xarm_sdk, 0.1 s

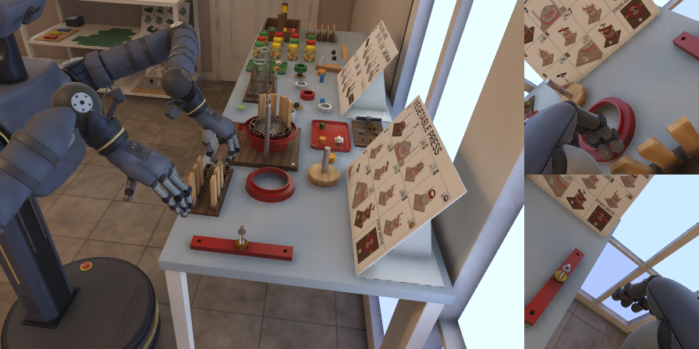R 478 -248 203, 0 0 -100, 100 0 0, 96, tips 15 -12 123, 21 106 124, 4 106 125, -13 107 122, -28 104 102. L 534 45 114, 0 1 -100, -100 1 0, 20, tips 14 -29 125, 24 -64 125, 7 -65 126, -10 -40 66, -21 -39 59. Base. Camera 730 -795 689, -8 81 -59, 99 13 4
right.set_servo_cartesian([478.0, -247.9, 202.8, -180.0, 0.0, 89.9])
right.set_gripper_position(850)
right.move_thumb(14.9, -12.0, 123.1)
right.move_index(21.1, 105.6, 124.2)
right.move_middle(3.9, 106.3, 125.3)
right.move_ring(-12.5, 106.7, 121.6)
right.move_little(-28.1, 104.4, 102.2)
left.set_servo_cartesian([533.7, 45.0, 114.0, -180.0, 0.3, -90.5])
left.set_gripper_position(181)
left.move_thumb(14.4, -28.9, 124.9)
left.move_index(24.1, -64.0, 125.2)
left.move_middle(6.8, -64.8, 125.5)
left.move_ring(-9.9, -40.1, 65.9)
left.move_little(-21.1, -39.3, 59.2)
base.move(0.0, 0.0, 0.0)

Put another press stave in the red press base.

right.set_servo_cartesian([478.2, -247.6, 202.7, -180.0, 0.0, 89.9])
left.set_servo_cartesian([533.7, 45.4, 98.0, -180.0, 0.2, -90.5])
left.set_gripper_position(162)
left.move_thumb(14.9, -32.0, 124.4)
left.move_index(24.0, -62.0, 125.2)
left.move_middle(6.8, -62.4, 125.0)
left.move_ring(-10.0, -40.0, 65.8)
left.move_little(-21.6, -39.3, 58.5)
